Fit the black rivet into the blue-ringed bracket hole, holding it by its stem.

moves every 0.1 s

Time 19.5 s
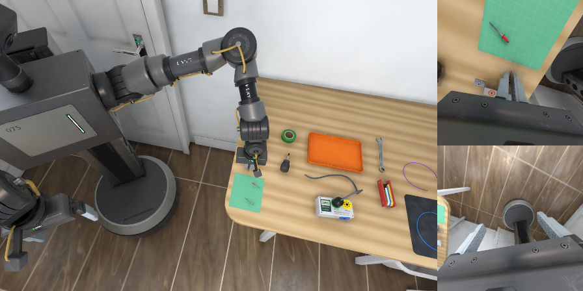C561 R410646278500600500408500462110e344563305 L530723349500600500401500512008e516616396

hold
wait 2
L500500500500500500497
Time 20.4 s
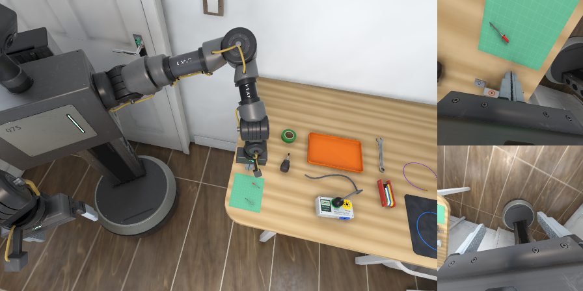C561 R410646278500600500408500462110e344563305 L530723349500600500401500512002e516616396

hold
hold
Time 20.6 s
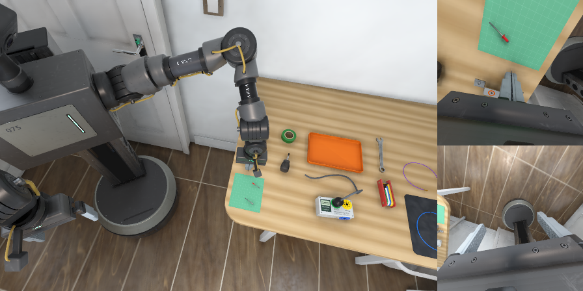C561 R410646278500600500408500462110e344563305 L530723349500600500401500512001e515616396

hold
R500499500 L500499500
R500495500e500495500 L500495500e500495501
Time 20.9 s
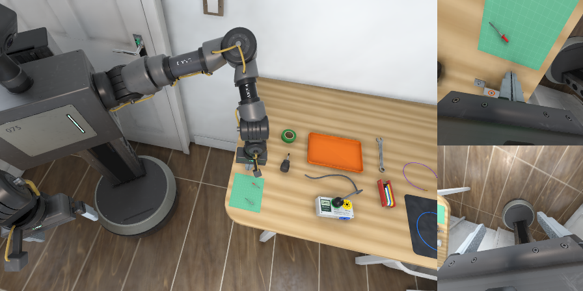C561 R410645278500600500408500462110e344563305 L530723349500600500401500512001e515616396

R500488500e500488500 L500489500e500489500
R499482500e500481500 L499482500e500482500
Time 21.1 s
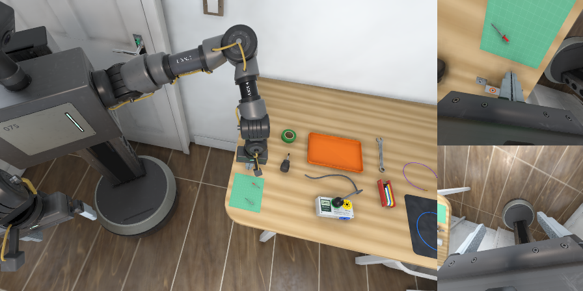C561 R410643278500600500408500462110e344561305 L530721349500600500401500512001e516614396

R499477500e500478500 L499477500e500478501
R499472500e499476501 L500472500e499474502
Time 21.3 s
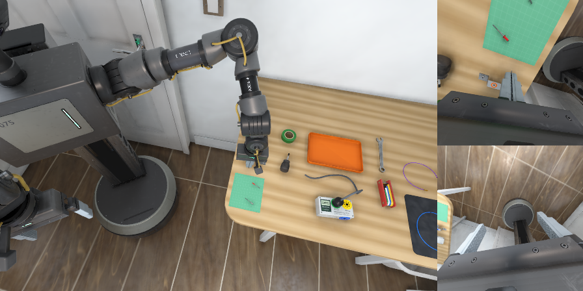C561 R410637278500600500408500462110e344556305 L530715349500600500401500511001e515609396

R500472500e499476502 L500472500e499474501
R500476500e500477501 L500476500e499476501
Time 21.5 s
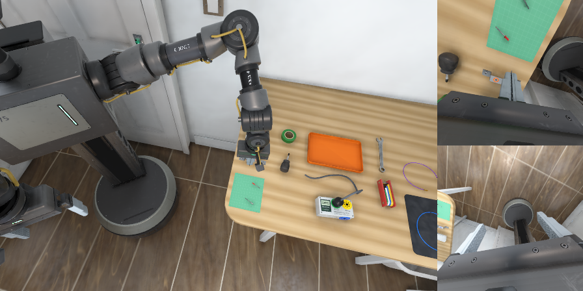C561 R410632278500600500408500462110e344552305 L530709349500600500401500512001e515604397

R500477500e500477500 L499476500e500477501
R500477500e500477500 L500476500e500477500
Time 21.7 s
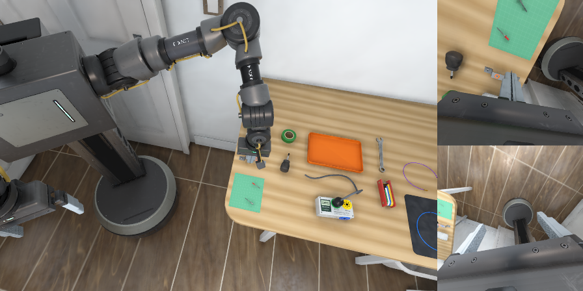C561 R410627278500600500408500462110e344547305 L530704349500600500401500512001e515599397

R500477500e500477500 L500477500e500477500
R499477500e500478500 L500478500e500477500
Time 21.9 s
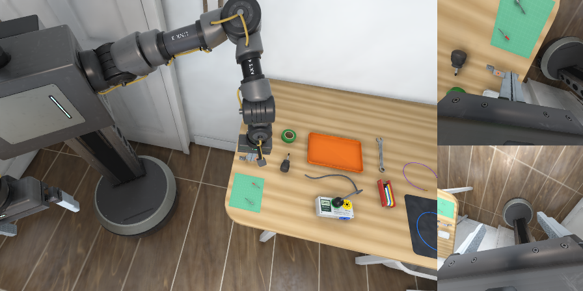C561 R410623278500600500408500462110e344542305 L530701349500600500401500512001e515595397

R499477500e500478500 L499477500e500477500
R499478500e500478500 L499478500e500478500
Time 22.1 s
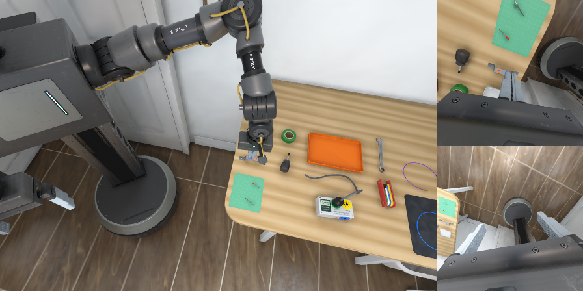C561 R410618278500600500408500462110e344538305 L530695349500600500401500512001e515590397

R500479500e500478500 L500479500e500479500
R500480500e500479500 L500479500e500479500
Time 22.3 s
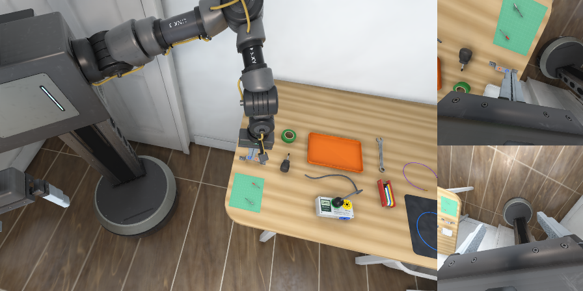C561 R410613278500600500408500462110e344533305 L530691349500600500401500511001e515586397

R500480500e500479499 L500479500e500479500
R500479500e500478499 L500479500e500478500
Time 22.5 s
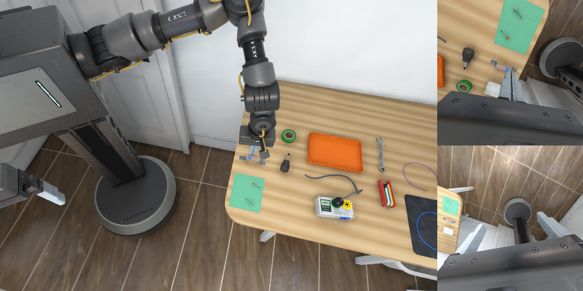C561 R410609278500600500408500462110e344529305 L530686349500600500401500512001e515581397

R499479500e500478499 L500479500e500479499
R499483500e501479498 L499482500e501480498
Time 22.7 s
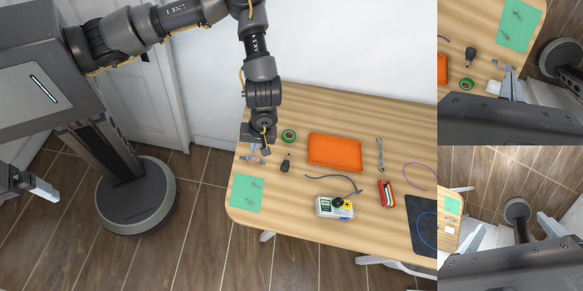C561 R410606278500600500408500462110e344524305 L530683349500600500401500512001e515577397

R499489500e501485498 L499489500e501487498
hold
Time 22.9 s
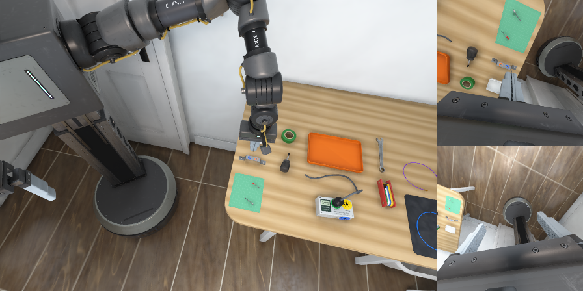C561 R410603278500600500408500462110e344521305 L530681349500600500401500512001e516574396

hold
hold
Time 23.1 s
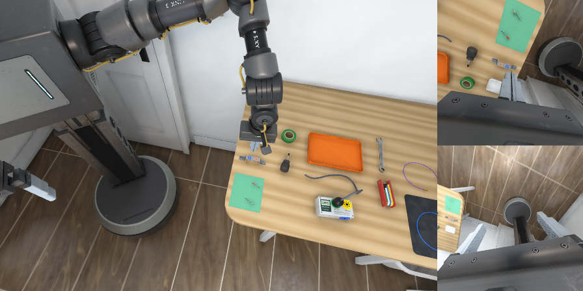C561 R410603278500600500408500462110e344521305 L530681349500600500401500511001e516574396

R500499500
hold
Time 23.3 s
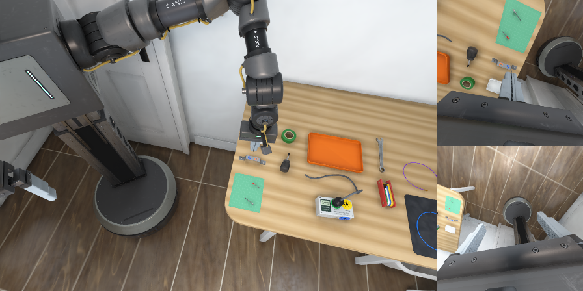C561 R410603278500600500408500462110e344521305 L530681349500600500401500511001e516574396

hold
L500500500497498500500
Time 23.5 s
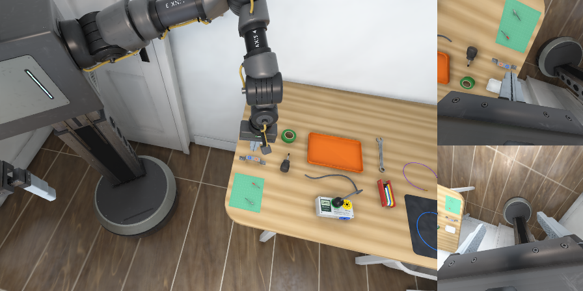C561 R410603278500600500408500462110e344521305 L530680349500600500401500511001e516574396

L502501500492494500500
L503502501487490500500e498519541
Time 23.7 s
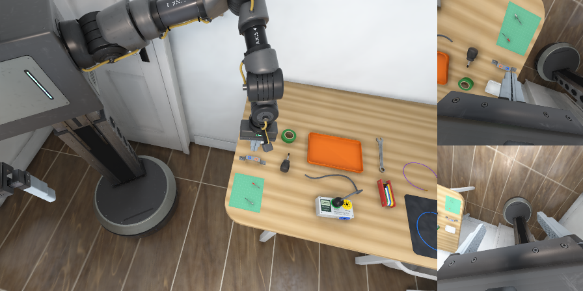C561 R410603277500600500408500462110e344521305 L530681349500600493400500506001e516576401

L503503502485488500500e495517544
L502504501484487499500e493509536
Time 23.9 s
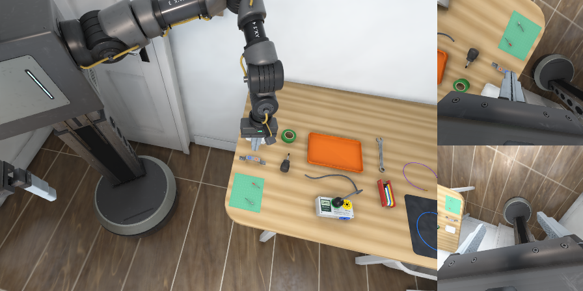C561 R410603278500600500408500462110e344521305 L531682349501598482400501497001e515580410

L502505500483487499500e491494526
L503506500480484497500e489481521
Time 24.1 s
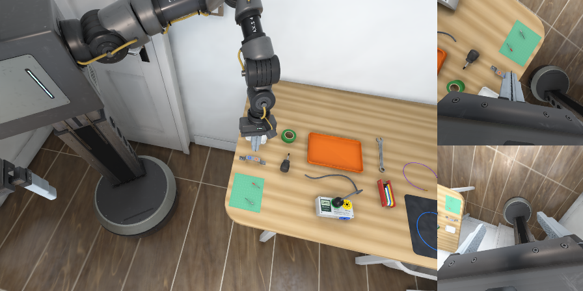C561 R410603278500600500408500462110e344520305 L532683349504595470401500488001e513579416

L504506503476481495500e489483519
L504505505474479493500
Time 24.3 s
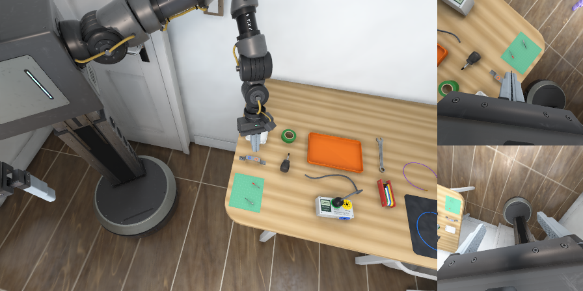C561 R410603277500600500408500462110e344520305 L532684349513589456403501474001e511576419

L504506506473478491500
L503507507473478489500
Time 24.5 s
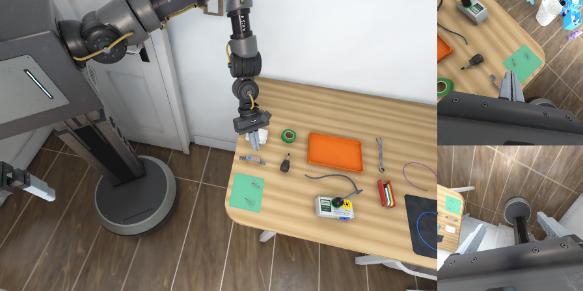C561 R410603278500600500408500462110e344520304 L533686350526578443409500459001e510577423

L503508507474478486500
L503508507476478484500
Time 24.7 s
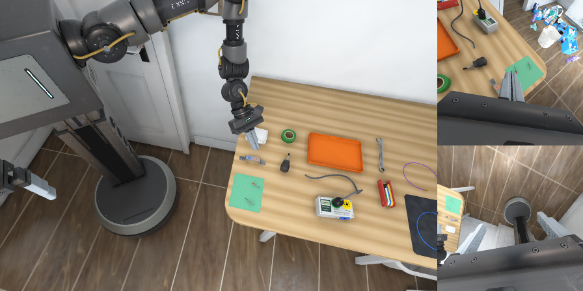C561 R410603278500600500408500462110e344520305 L534687352542564435416500446001e511584425

L502508507478478483500
L501507507484482486500
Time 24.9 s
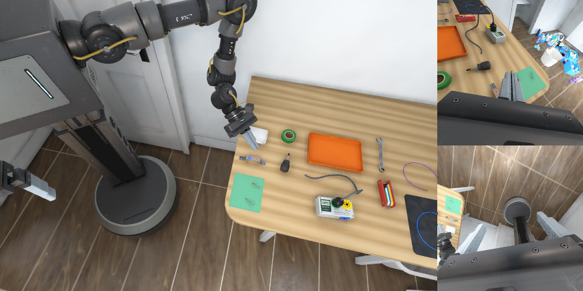C561 R410603278500600500408500462110e344520304 L534689353557549434425500434001e512597425

L501506506490488490500
L501503504494493493500
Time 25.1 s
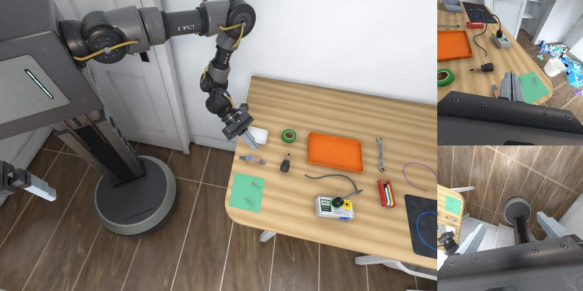C561 R410603278500600500408500462110e344520304 L534690354564542436429500429001e512608424

L499502502495495494500
L499502501496495494500
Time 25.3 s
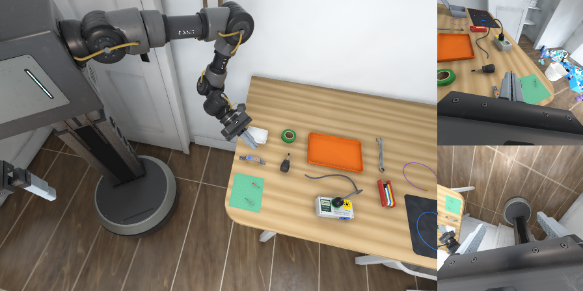C561 R410603278500600500408500462110e344520305 L534690354568538437431500427001e512613423

L499503500496495495500e494529500
L498504499495495495500e490531507
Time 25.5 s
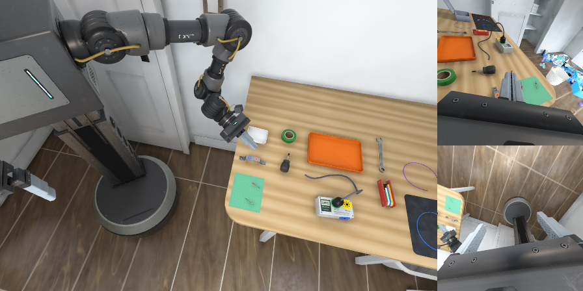C561 R410603278500600500408500462110e344520305 L534691354571534438434500425001e511619423

L497504500495495495500e484533516
L499503503494492493500e474543525
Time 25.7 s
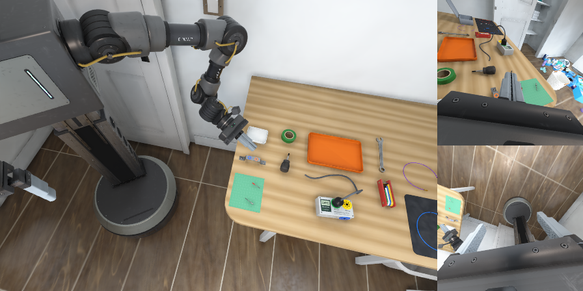C561 R410603278500600500408500462110e344520305 L533692354574529440437500422001e508625425

L500505505492488488500e454567531
L500507507490483484500e434587528
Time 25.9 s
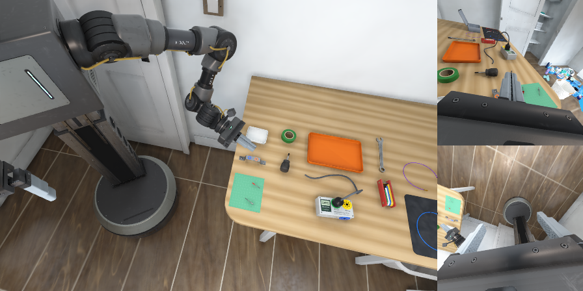C561 R410603278500600500408500462110e344521305 L533693355582519445444500417001e500638432

L500512507491477483500e420596510
L499519505493474485500e414595486
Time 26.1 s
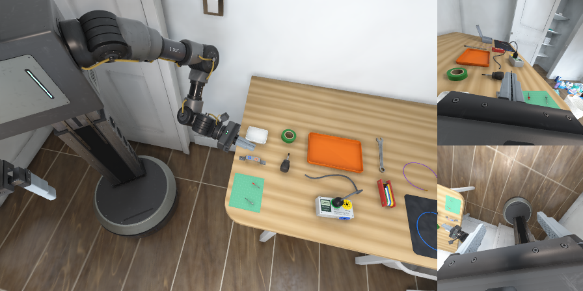C561 R410603278500600500408500462110e344520305 L534695357589509455455500411001e485656435

L498528502496480491500e428572476
L498534499498489497500e448545479
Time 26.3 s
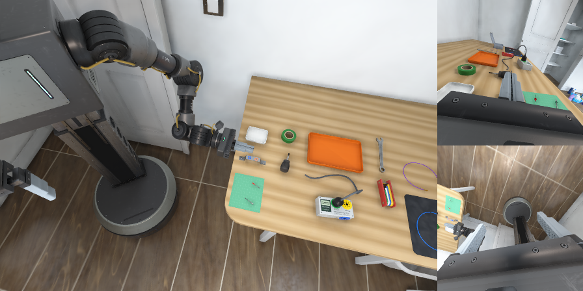C561 R410603278500600500408500462110e344520305 L533702358596500471471501404001e469672431

L499530499e465526487
L500522499500499500500e476515492
